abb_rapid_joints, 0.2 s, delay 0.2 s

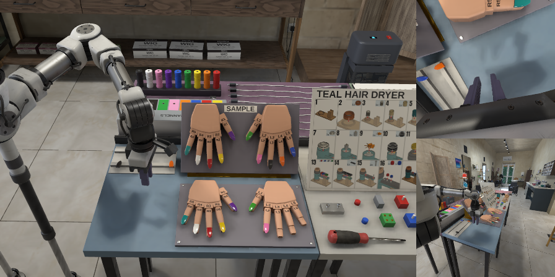R joints -72 99 91 131 -95 -83 -56, 598 40 924, 0 0 -100, -5 -100 0, 22. Torso joints 653. Base. Camera 822 -661 1665, -6 77 -64, 100 9 2
MoveAbsJ [-72.1,98.7,91.4,131.5,-95.5,-83.4,-56.1], vmax, fine, tool0;
g_MoveTo 22.4;
Set_torso [652.8];
Set_base [0.0,0.0,0.0];

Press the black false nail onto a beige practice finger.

MoveAbsJ [-81.1,100.8,91.3,137.3,-96.6,-81.7,-89.0], vmax, fine, tool0;
Set_torso [651.3];
Set_base [0.1,0.1,0.0];
